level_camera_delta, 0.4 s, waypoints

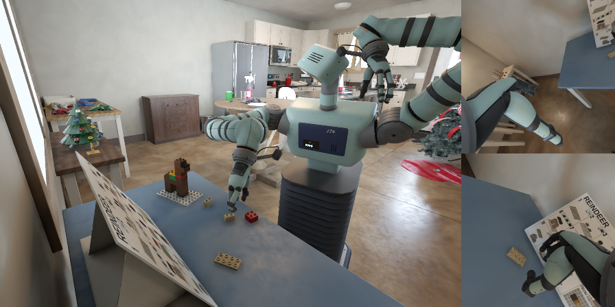R 23 322 481, 0 100 0, -47 0 -88, 27, tips 13 12 91, 14 67 91, 5 37 62. L 395 58 625, 0 100 0, 1 0 100, 81, tips 13 10 103, 18 -89 104, 3 -90 105. Base. Camera 1194, 0 34 94, 100 0 0

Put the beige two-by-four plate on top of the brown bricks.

R499500501500500500501t500500500i500500500m500500500 L498500501500500500500 B500526494
